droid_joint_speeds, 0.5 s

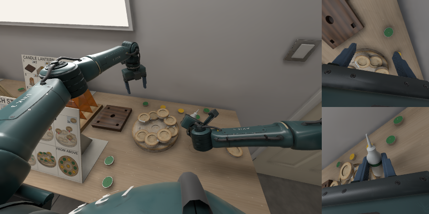R joints 80 25 -112 111 9 -77 -49, 523 -50 109, 86 8 -50, -13 -93 -36, 28. L joints 88 23 -87 39 -93 90 62, 639 263 165, 1 0 -100, 71 -71 1, 86. Torso joints 428. Base. Head 12 42. Camera 111 17 542, 72 15 -67, 20 -98 0

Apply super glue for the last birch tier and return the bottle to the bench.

[-0.10, -0.07, -0.48, -0.21, -0.53, -0.34, -0.14, 1.00, 0.00, 0.00, 0.00, 0.00, 0.00, 0.00, 0.00, 0.22, -0.002, 0.000, 0.000, 0.000, 0.00, 0.00]
